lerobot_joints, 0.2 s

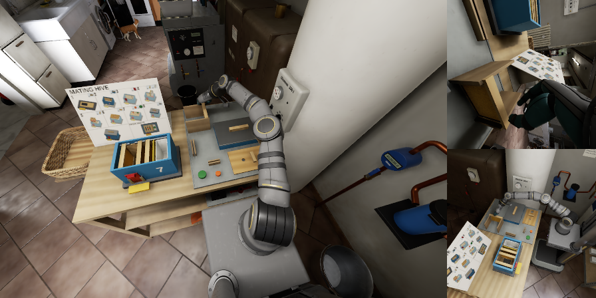R joints 26 73 67 46 -25 49 -101, 706 81 151, 57 0 -82, 0 100 0, 12, tips 13 22 104, 13 56 105, 5 37 62. Torso joints 533. Base. Camera 11 141 695, 56 -14 -82, -24 -97 0
{"j1.pos": 25.8, "j2.pos": 72.8, "j3.pos": 66.6, "j4.pos": 46.3, "j5.pos": -25.1, "j6.pos": 49.3, "j7.pos": -101.1, "grip.pos": 15, "thumb_x.pos": 13.2, "thumb_y.pos": 22.2, "thumb_z.pos": 104.1, "index_x.pos": 12.8, "index_y.pos": 56.3, "index_z.pos": 105.0, "middle_x.pos": 5.5, "middle_y.pos": 36.8, "middle_z.pos": 62.0, "t1.pos": 532.7, "forward.pos": 0.0, "left.pos": 0.0, "turn_left.pos": 0.0}

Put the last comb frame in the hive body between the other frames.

{"j1.pos": 26.0, "j2.pos": 73.3, "j3.pos": 66.5, "j4.pos": 46.7, "j5.pos": -25.1, "j6.pos": 48.7, "j7.pos": -101.4, "grip.pos": 16, "thumb_x.pos": 13.2, "thumb_y.pos": 21.2, "thumb_z.pos": 104.1, "index_x.pos": 12.8, "index_y.pos": 57.3, "index_z.pos": 105.0, "middle_x.pos": 5.4, "middle_y.pos": 36.0, "middle_z.pos": 62.6, "t1.pos": 532.6, "forward.pos": 0.0, "left.pos": 0.0, "turn_left.pos": 0.0}
